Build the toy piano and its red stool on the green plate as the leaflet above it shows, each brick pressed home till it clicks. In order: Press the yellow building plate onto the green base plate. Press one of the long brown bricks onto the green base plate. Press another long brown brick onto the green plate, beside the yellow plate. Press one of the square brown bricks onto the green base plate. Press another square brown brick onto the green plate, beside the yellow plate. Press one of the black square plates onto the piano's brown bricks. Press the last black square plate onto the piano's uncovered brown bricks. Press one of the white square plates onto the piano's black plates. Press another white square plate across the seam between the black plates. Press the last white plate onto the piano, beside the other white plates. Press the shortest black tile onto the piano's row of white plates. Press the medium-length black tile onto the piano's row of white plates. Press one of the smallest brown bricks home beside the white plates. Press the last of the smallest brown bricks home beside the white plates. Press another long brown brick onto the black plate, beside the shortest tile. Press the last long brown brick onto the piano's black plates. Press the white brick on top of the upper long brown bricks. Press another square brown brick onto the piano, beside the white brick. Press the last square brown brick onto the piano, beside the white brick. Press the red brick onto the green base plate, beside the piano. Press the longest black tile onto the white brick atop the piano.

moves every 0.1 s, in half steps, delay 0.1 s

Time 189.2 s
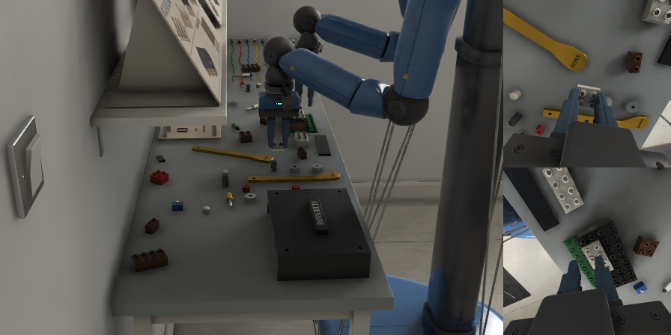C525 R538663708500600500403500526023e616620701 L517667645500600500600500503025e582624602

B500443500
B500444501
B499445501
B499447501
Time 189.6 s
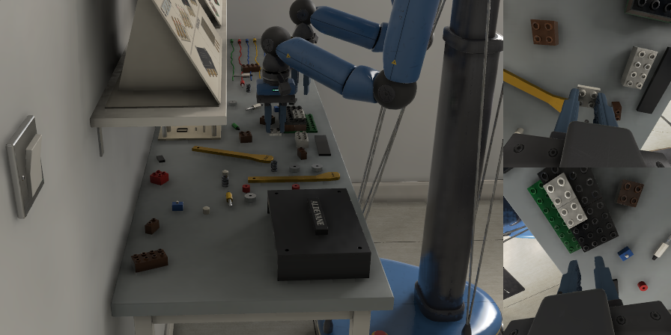C525 R537663733500600500403500526023e615620726 L516667670500600500600500503025e582624627

B500450500
B500455500
B500460501
B500464501
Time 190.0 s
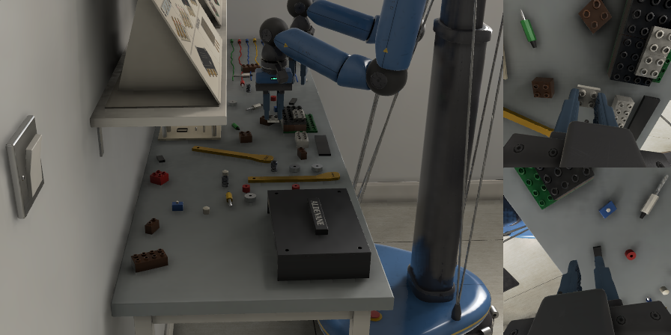C525 R536663755500600500403500526023e614620748 L515667692500600500600500503025e581624649

B500470500
B500477500
B500483500
B500490500
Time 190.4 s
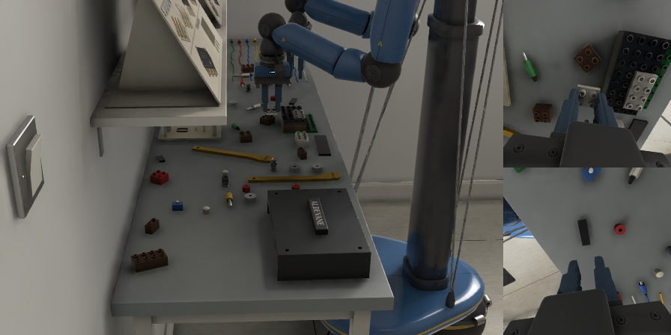C525 R535663769500600499403500526023e614620762 L515667706500600500600500504025e581624662

hold
hold
hold
hold
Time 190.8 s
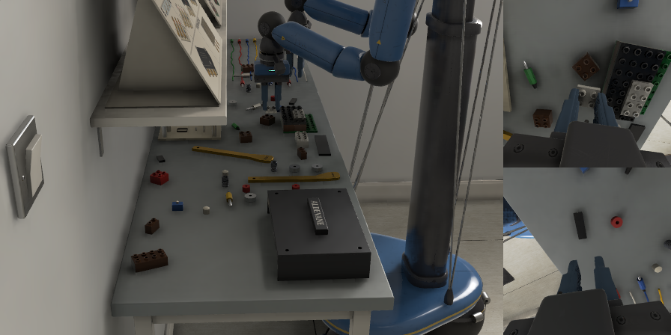C525 R535663771500600500403500526023e613620764 L515667708500600500600500504025e580624665

hold
L517498514
L538494527
L563492544
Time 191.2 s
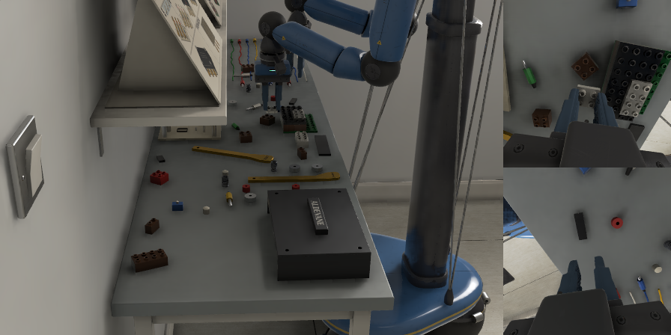C525 R535663771500600500403500526023e614620764 L516667709500600500600500504025e581624665

L582494557
L570498549
L548504531500498497500
L523508517
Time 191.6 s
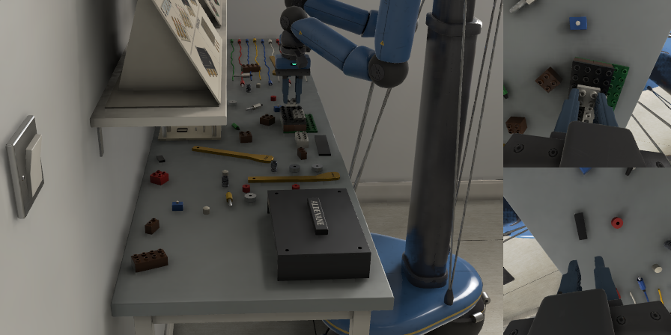C525 R535663771500600500403500526023e613620764 L531666719499600500600501503025e585625663

L506510506
L500506500
hold
hold
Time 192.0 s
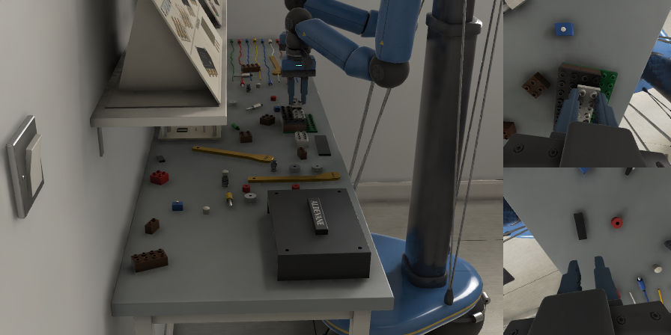C525 R535663771500600500403500526023e613620764 L534668721501600500600499504025e586625663

hold
L500512500
L500522497
L500516497
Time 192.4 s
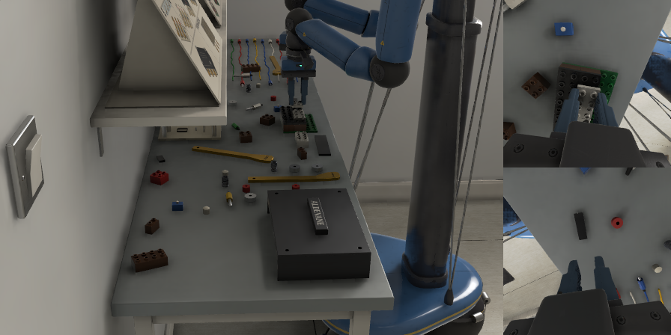C525 R535663771500600500403500526023e614620764 L534669721500600500600500504025e586625663

hold
hold
L501502499
L500502497
